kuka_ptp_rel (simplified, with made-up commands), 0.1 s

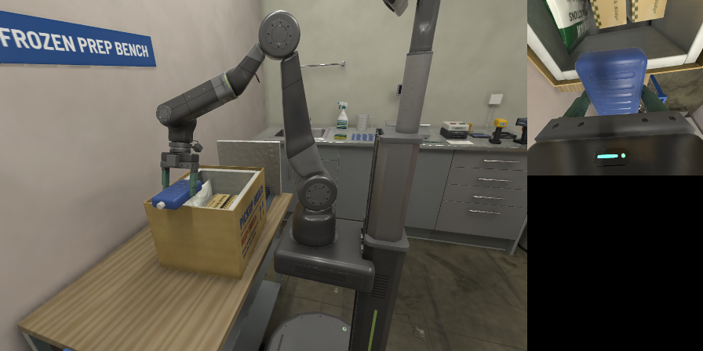R joints -18 20 91 22 64 -83, 465 148 328, -1 35 -94, -100 -3 0, 88. Torso joints 539. Base. Camera -33 711 650, 32 -87 -38, -94 -33 -5

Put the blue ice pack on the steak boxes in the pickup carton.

PTP_REL {A1 3.19, A2 -0.46, A3 0.82, A4 0.07, A5 0.75, A6 -3.15}
GRIP(84.8)
